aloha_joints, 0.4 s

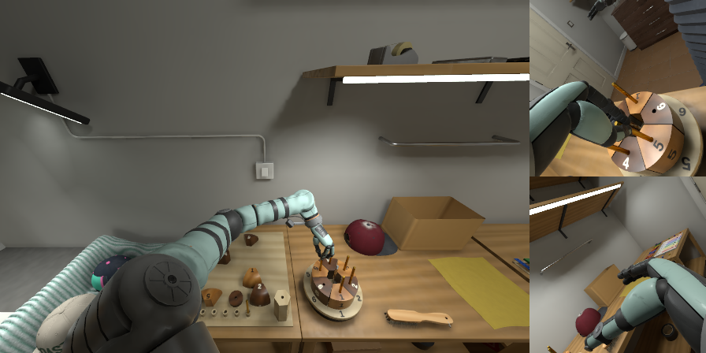R joints -33 25 9 127 120 -29 11, 320 -273 1075, 49 87 -2, 87 -49 6, 81, tips 13 -10 103, 18 89 104, 3 90 105. L joints 46 47 -40 67 133 -93 -51, 493 230 984, -4 -11 -99, 5 99 -11, 0, tips 12 -31 104, 17 -42 105, 3 -44 105. Torso joints 379. Base. Head 46 28. Camera 65 66 1538, 60 64 -48, 72 -69 -1
[0.806, 0.814, -0.703, 1.167, 2.329, -1.630, -0.882, 0.00, 0.012, -0.031, 0.104, 0.017, -0.042, 0.105, 0.003, -0.044, 0.105, -0.574, 0.435, 0.158, 2.215, 2.088, -0.501, 0.197, 1.00, 0.013, -0.010, 0.103, 0.018, 0.089, 0.104, 0.003, 0.090, 0.105, 0.379, 0.000, 0.000, 0.000, 0.809, 0.489]

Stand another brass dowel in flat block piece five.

[0.797, 0.799, -0.702, 1.149, 2.316, -1.623, -0.903, 0.00, 0.012, -0.035, 0.102, 0.018, -0.040, 0.105, 0.003, -0.043, 0.105, -0.573, 0.436, 0.157, 2.214, 2.086, -0.499, 0.198, 1.00, 0.013, -0.010, 0.103, 0.018, 0.089, 0.104, 0.003, 0.090, 0.105, 0.379, 0.000, 0.000, 0.000, 0.808, 0.488]
